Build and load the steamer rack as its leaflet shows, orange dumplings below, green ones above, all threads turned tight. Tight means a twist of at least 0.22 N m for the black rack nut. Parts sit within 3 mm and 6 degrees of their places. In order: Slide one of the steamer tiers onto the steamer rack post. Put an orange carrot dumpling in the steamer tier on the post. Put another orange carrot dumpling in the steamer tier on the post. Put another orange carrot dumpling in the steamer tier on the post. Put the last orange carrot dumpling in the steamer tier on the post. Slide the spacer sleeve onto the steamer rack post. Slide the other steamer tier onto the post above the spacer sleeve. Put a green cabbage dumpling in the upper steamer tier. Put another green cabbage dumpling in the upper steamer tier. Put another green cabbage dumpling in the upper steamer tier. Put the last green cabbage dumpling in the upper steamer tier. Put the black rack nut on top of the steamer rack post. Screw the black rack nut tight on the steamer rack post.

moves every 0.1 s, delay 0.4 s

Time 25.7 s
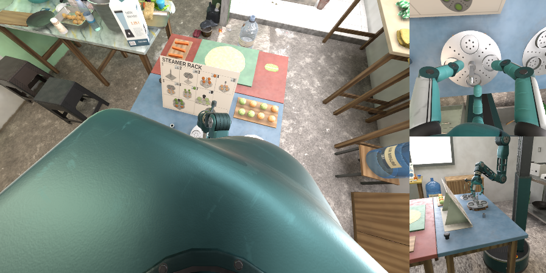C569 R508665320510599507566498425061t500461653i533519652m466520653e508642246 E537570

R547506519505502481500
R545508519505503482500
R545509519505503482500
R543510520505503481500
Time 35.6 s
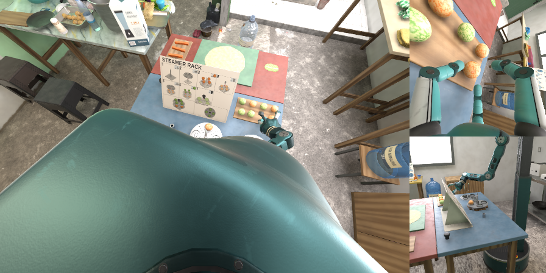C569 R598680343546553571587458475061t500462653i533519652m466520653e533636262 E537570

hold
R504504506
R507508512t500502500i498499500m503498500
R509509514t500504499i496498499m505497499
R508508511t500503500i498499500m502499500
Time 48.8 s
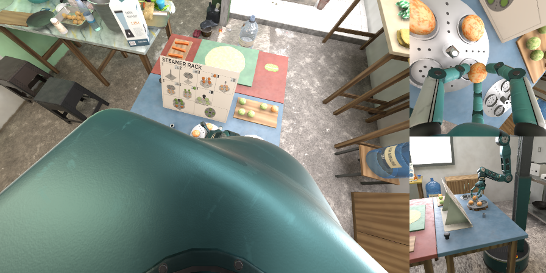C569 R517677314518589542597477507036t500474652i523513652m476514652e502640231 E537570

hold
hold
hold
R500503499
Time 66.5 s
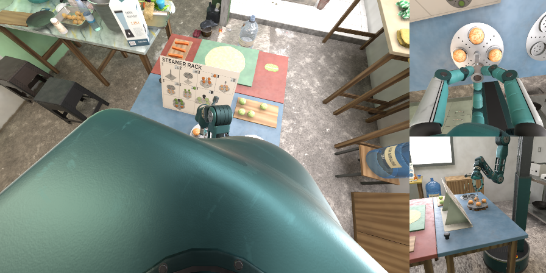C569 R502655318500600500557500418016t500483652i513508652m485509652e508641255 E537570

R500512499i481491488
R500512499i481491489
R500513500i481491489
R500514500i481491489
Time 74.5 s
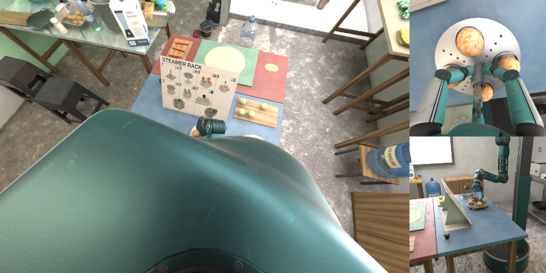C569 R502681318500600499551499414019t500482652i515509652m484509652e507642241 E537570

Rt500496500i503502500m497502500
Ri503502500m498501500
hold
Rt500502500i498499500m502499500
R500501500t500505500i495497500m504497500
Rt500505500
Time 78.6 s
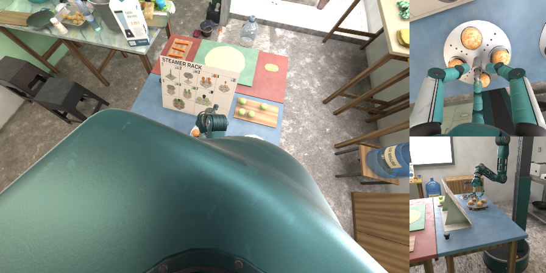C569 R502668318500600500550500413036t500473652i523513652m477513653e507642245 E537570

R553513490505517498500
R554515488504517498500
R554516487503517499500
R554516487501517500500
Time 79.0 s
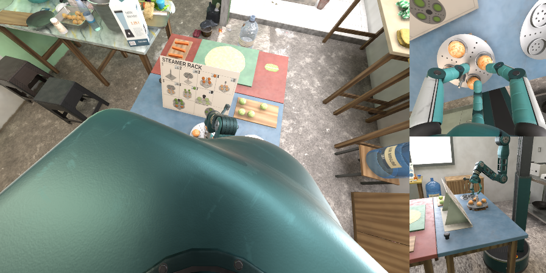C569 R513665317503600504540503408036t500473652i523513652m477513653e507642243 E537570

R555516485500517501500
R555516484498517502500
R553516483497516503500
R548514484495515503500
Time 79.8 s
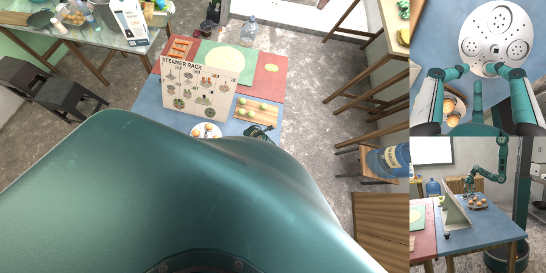C569 R560678305502600505490505401036t500473652i523513652m477513653e507642244 E537570

R503503499499501500500
hold
R500501500
hold
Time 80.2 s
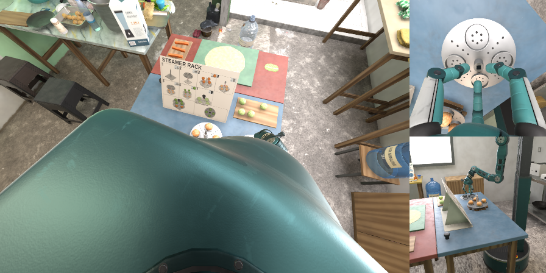C569 R570682301500600500478500402036t500473652i523513652m477513653e513642248 E537570

hold
hold
R499508501
R499516501501500499500t500503500i498499500m503499500
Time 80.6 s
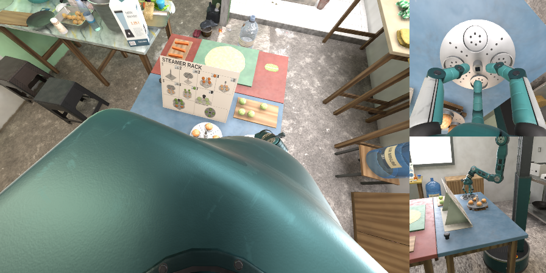C569 R570682301500600500478499402036t500473652i523513652m477513653e513642249 E537570

R500518500t500502499i497498499m503498499
R500515500t500507497i491495496m510494496
R500510500t500504500i497498500m503498500
Rt500502501m502499501
Rt500501502i504502502m496502502
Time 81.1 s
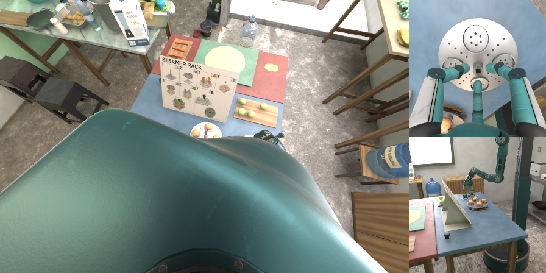C569 R570686301500600500478500402035t500474652i523513652m477513653e512642248 E537570

R500500500500501500500t500503501
Rt500504500
Rt500505500
Rt500501499i499499499m502499499
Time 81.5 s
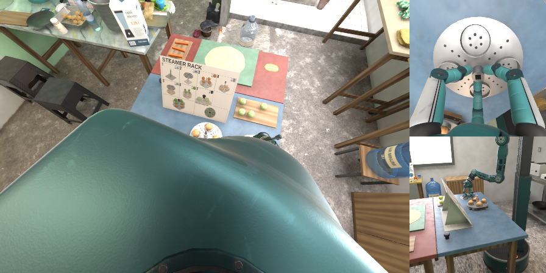C569 R570690301500600500478500402025t500479652i518511652m482510652e511642248 E537570

Rt500507496i490494496m511494495
Rt500513493i482489491m519489490
Rt500518491i478487488m522487487
Rt500522487i472484481m528484480
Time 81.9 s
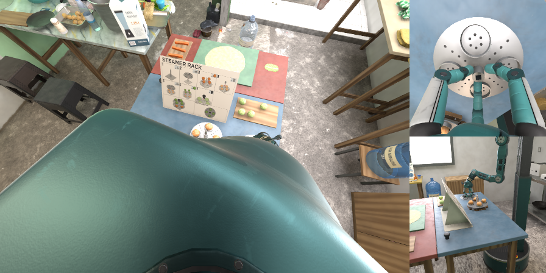C569 R570690301500600500477500403027t500482653i521512652m480512653e511642247 E537570

Rt500523486i471483479m530483478
hold
Ri470483479
hold
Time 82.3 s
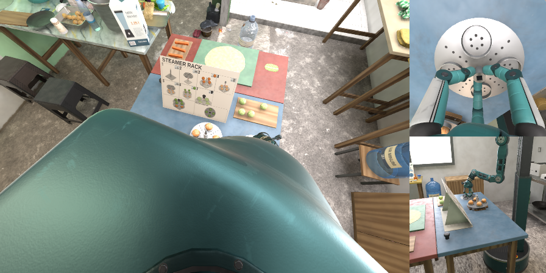C569 R570690301500600500477500403017t500487650i516510650m485509651e511642247 E537570

hold
R498492501500498500500
R495484502500495500500
R490474504500492500500
R483467506500490500500
R476461508500488500500
R471458509500487500500
R467459510499486501500
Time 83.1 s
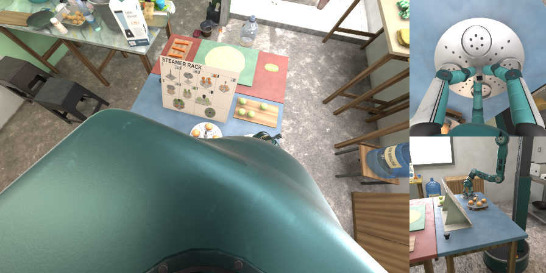C569 R569688301500600500479500402016t500487650i516509650m485509651e511642248 E537570

R464461510499484501500
R462464510500483501500
R459468511500483501500
R455473512499483501500
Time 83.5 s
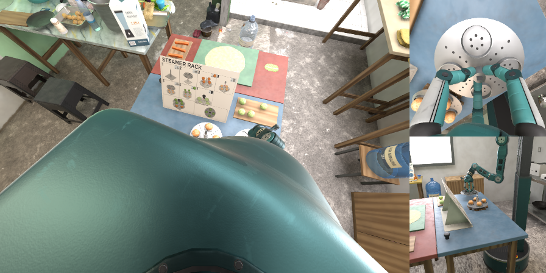C569 R560672305501600501497501400016t500487650i516509650m485509651e512642249 E537570

R452479512499482501500
R450486512500481501500
R448492512500481501500
R447498512500483501500
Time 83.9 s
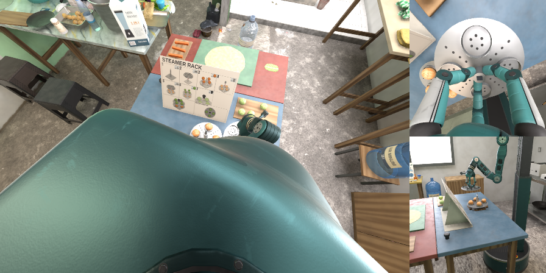C569 R544657309501600501520500402016t500487650i516509650m485509651e514641252 E537570

R449503512500484502500
R454507510499486502500
R462509509500488501500
R475509506500492501500
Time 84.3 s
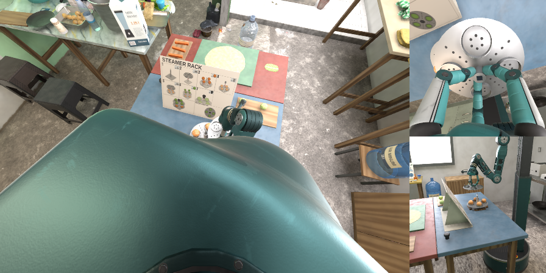C569 R524650314501600500545500411016t500487650i516509650m485509651e513641256 E537570

R487508503500495501500
R494505501
R497503501
R499501500500499501500
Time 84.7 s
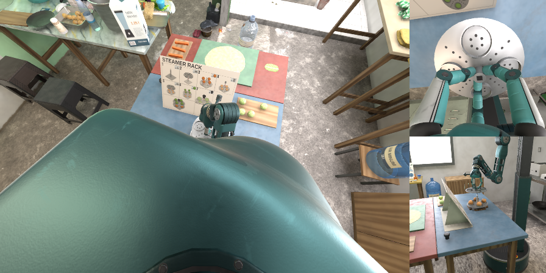C569 R505653318501600500562499422016t500487650i516509650m485509651e509641257 E537570

hold
R500500500
hold
hold
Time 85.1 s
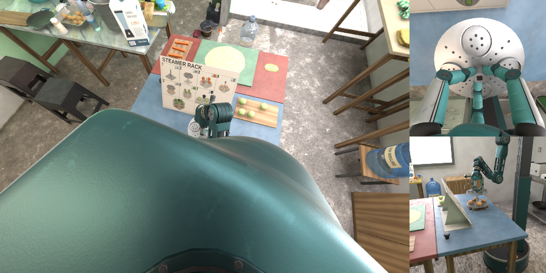C569 R501655319500600500566500425016t500487650i516509650m485509651e508641256 E537570

hold
R500503500501501499500
R499507499
R499510499
R500511500500500499500
R500513500
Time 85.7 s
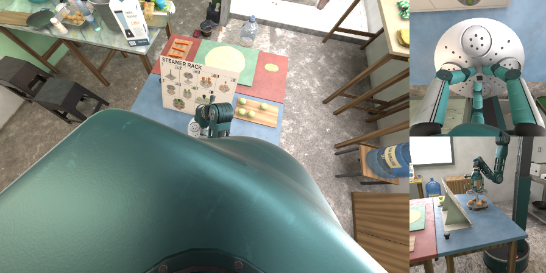C569 R501655319499600500566500425016t500487650i516509650m485509651e508641256 E537570

R500513500
R500514500i470483478
R500515499
R500513500
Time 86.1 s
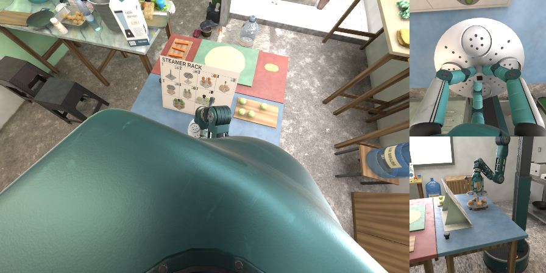C569 R501659319501600500566500425016t500487650i516509650m485509651e508641253 E537570

R500510500t500517490i476487485m524486485
R500506500t500506497i491495496m509495496
Rt500499500i501500500m499500500
R500500500t500499500
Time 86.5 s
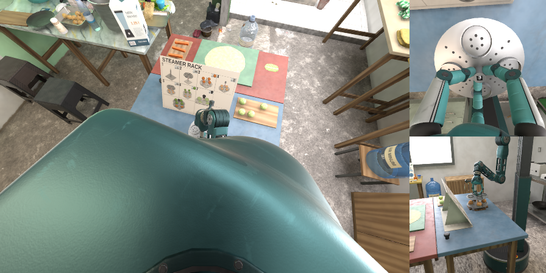C569 R501665319501600500566499425016t500487650i516509650m485509651e508642249 E537570

Rt500499500i501501500m499501500
Rt500498500i501501500m499501500
Rt500493500i504502500m496502500
Rt500491501i505503501m494503501
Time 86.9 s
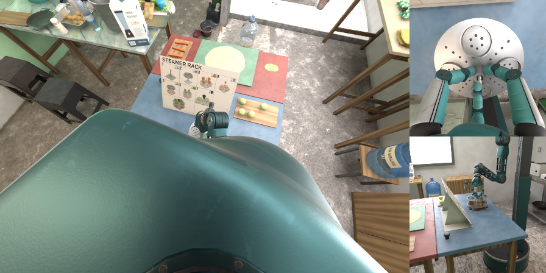C569 R501668319501600500566500425020t500485651i518510651m483510651e508642248 E537570

Rm496503501
Rt500496501i501501501m498501501
hold
hold
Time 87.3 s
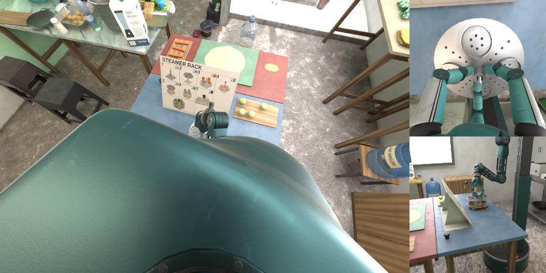C569 R501668319501600500566499425028t500480651i521512651m480511651e508642247 E537570

R500494500t500493500i505503500m495503500
R502489500t500488500i510506500m490506500
R510487501502500497500t500489500m490506500
R519489501503500494500t500493500
R531490505505499490500
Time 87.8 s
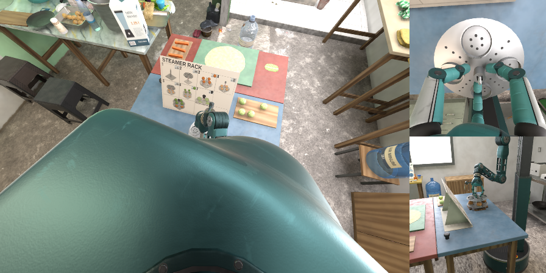C569 R501668319501600500566499425036t500474652i523513652m477513652e508642247 E537570

R542492509507498486500i501501500
R548496514508498484500
R549500517508499483500
R548503520508499483500
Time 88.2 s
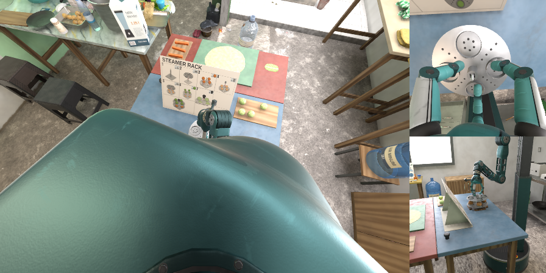C569 R506663319507600504566498425059t500462652i533519652m467519652e508642249 E537570

R547505522508499483500
R545507524507499483500
R545508526507499482500
R544510527508498482500
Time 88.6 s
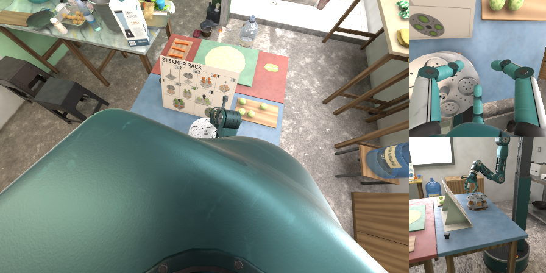C569 R527662326528595515566492426061t500461652i533519652m466520652e509642250 E537570

R543511528508498482500
R541513530508499482500
R540514531507499482500
R539515532506498483500
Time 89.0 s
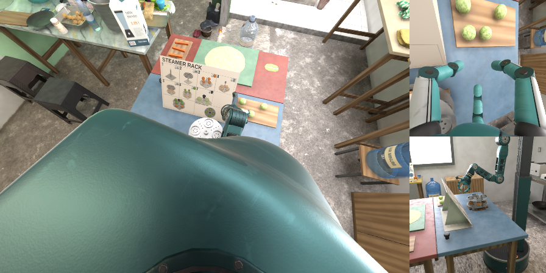C569 R547664336550583525564483425061t500461652i533519652m466520652e510642252 E537570

R539516533505498484500
R538517533502498485500
R536517532499497488500
R532516529496496492500
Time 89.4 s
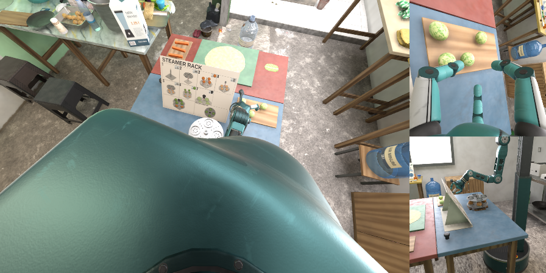C569 R565669349568565533561475425061t500461652i533519652m466520652e512641256 E537570

R527515523494496497500
R519511515494496500500
R511507507495497501500
R504504503
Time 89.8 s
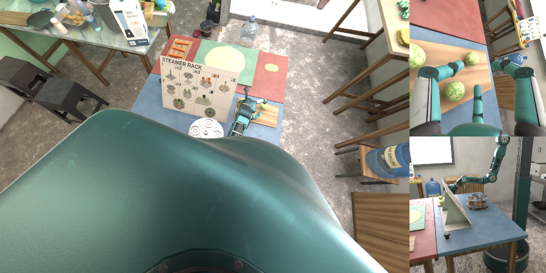C569 R581676362579550536557464426061t500461652i533519652m466520652e517638267 E537570

R502501501
hold
hold
hold
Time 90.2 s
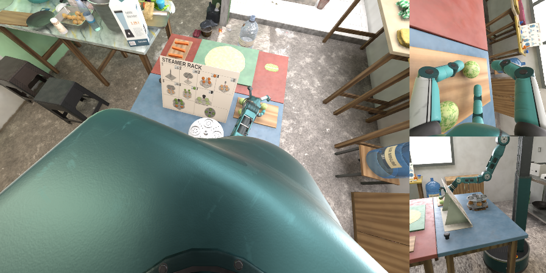C569 R588680368578552536560458432061t500461652i533519652m466520652e524634277 E537570

hold
R500501500
hold
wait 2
R506504503499500501500
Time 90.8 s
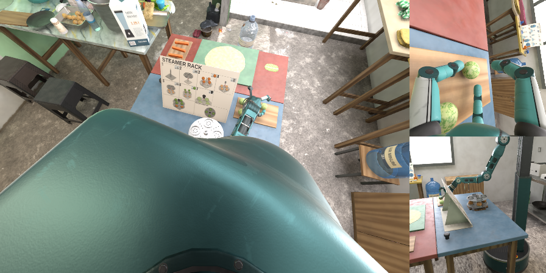C569 R589680368577552536560458432061t500461652i533519652m466520652e524634277 E537570

R512508506t500502500i498499500m502499500
R514509507i497498499m504498499
R511508506t500504499i495497499m505497499
R507505503500499500500t500504500i497498500m503498500
R503502501t500508501i497498501m503498501
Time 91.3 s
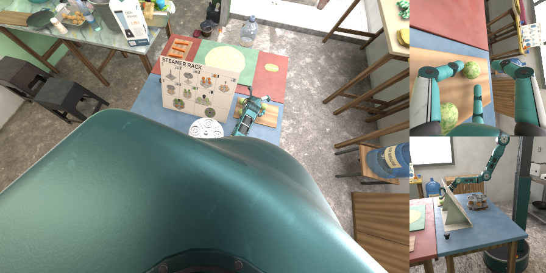C569 R589681369577553535560458432061t500461652i533519652m466520652e525633278 E537570

Rt500503501i497498501m503498501
Rt500505500i496498500m504498500
Rt500502500i498499500m501499500
Rt500505498i496498498m505497498
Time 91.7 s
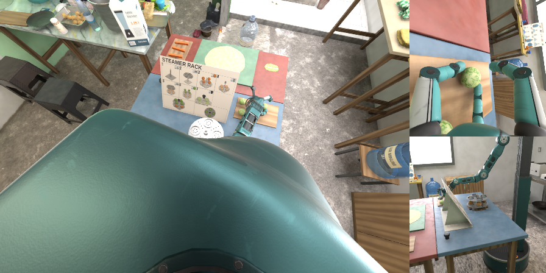C569 R594684371577553535560457433052t500465652i529517652m470517652e529630282 E537570

R499499499t500506498i496498498m506496498
R496493496500501500500t500506498i496497498m507496497
R491485491500502500500m507496498
R483478482500503500500
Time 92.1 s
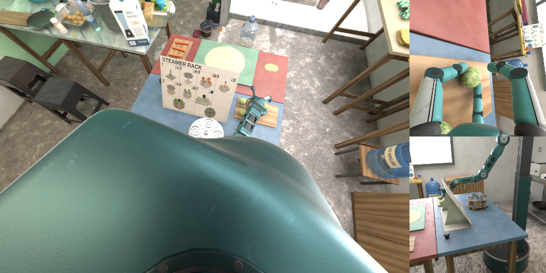C569 R594684371577553536561457433046t500469653i526515652m471516653e529630283 E537570

R474475472500504500500
R467475466500505500500
R463477465500506499500
R460481465500506499500
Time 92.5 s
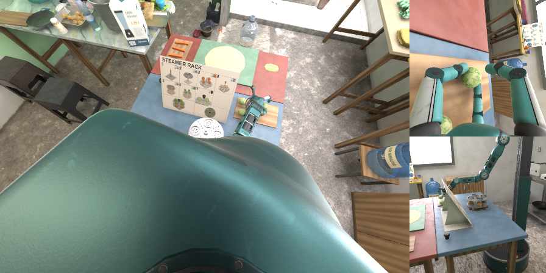C569 R593682370577553535560458432041t500471652i522513650m473516652e527632280 E537570

R459484466500505500500
R457487467500505500500
R455489467500506499500
R454491468500506499500
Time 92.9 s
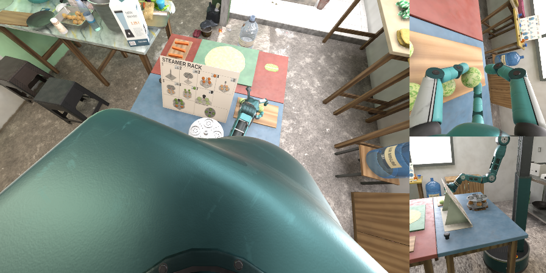C569 R580671356579554530556458429039t500471652i521512650m474515652e517639266 E537570

R453492470500506500500
R452493471500506500500
R452494472500506500500
R452495473500506500500
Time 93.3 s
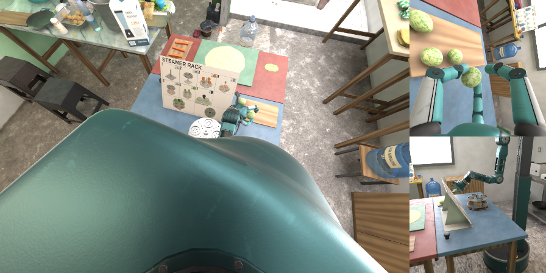C569 R562665342581553524550458425039t500471652i521512650m474515652e509642252 E537570

R454496475500505500500
R461497479499505500500
R468499483499505500500
R473499487500504500500
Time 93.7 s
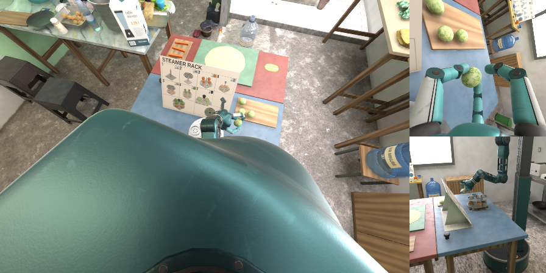C569 R542662329583553518544458421038t500472652i521512650m474515652e508642242 E537570

R477500488500504500500
R482501491
R488502494499503500500
R493502497
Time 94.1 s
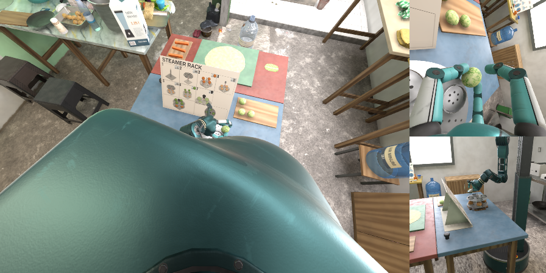C569 R526661320584553512539458418038t500472652i521512650m474515652e510642240 E537570

R496502499
R498502499500501500500
hold
R500501500
